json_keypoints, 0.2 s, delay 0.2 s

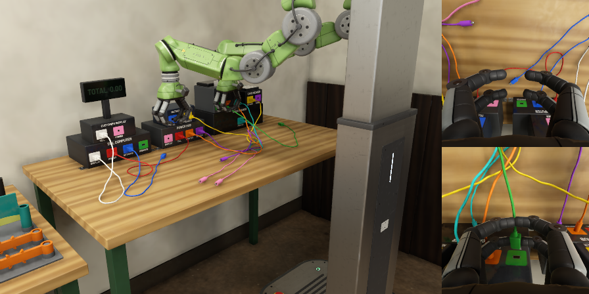R 537 27 117, 7 -7 -100, 0 100 -7, 0, tips 18 -5 131, 18 5 131, -18 13 129, -18 -13 130. L 425 385 145, 0 0 -100, -1 100 0, 27, tips 18 21 131, 18 -21 131, -18 -21 131, -18 21 131. Base. Camera -666 1097 477, 72 -62 -31, -65 -76 -2
{"right": {"points": [529.1, 36.2, 236.5, 537.1, 17.4, 117.9, 537.1, 37.3, 116.4], "thumb": [17.8, -5.5, 130.7], "index": [18.4, 4.6, 130.7], "middle": [-18.4, 12.9, 128.8], "ring": [-18.4, -12.8, 130.4]}, "left": {"points": [425.1, 384.4, 265.0, 424.7, 408.0, 145.1, 425.1, 361.5, 145.0], "thumb": [18.0, 21.3, 130.7], "index": [18.4, -21.2, 130.6], "middle": [-18.4, -21.2, 130.6], "ring": [-18.4, 21.2, 131.0]}, "base": [0.0, 0.0, 0.000]}

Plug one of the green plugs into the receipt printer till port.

{"right": {"points": [541.4, 47.7, 233.3, 556.6, 18.4, 117.5, 557.2, 38.1, 114.3], "thumb": [18.1, 21.4, 104.4], "index": [18.4, -32.5, 88.6], "middle": [-18.4, -25.6, 93.2], "ring": [-18.4, 25.5, 92.1]}, "left": {"points": [425.0, 385.6, 264.6, 424.5, 409.1, 144.7, 425.0, 362.5, 144.6], "thumb": [18.1, 21.8, 130.5], "index": [18.4, -21.2, 130.5], "middle": [-18.4, -21.9, 130.9], "ring": [-18.4, 21.7, 130.9]}, "base": [0.2, 0.0, 0.000]}
